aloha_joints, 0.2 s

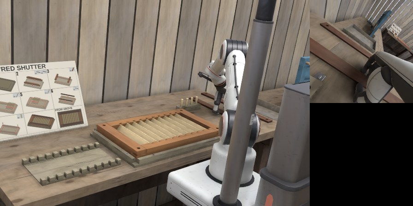R joints 41 51 69 -56 52 66, 583 -578 -2, 0 0 -100, -6 -100 0, 23, tips 24 35 155, 24 98 156, 9 62 106, -14 57 94, -30 55 84. Torso joints 465. Base. Camera -679 1062 725, 70 -63 -33, -64 -76 11
[0.717, 0.882, 1.206, -0.983, 0.899, 1.148, 0.17, 0.024, 0.035, 0.155, 0.024, 0.098, 0.156, 0.009, 0.062, 0.106, -0.014, 0.057, 0.094, -0.030, 0.055, 0.084, 0.465, 0.000, 0.000, 0.000]

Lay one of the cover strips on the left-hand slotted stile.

[0.717, 0.884, 1.207, -0.984, 0.896, 1.152, 0.12, 0.024, 0.044, 0.152, 0.025, 0.090, 0.153, 0.009, 0.061, 0.102, -0.014, 0.057, 0.091, -0.030, 0.056, 0.082, 0.465, 0.000, 0.000, 0.000]
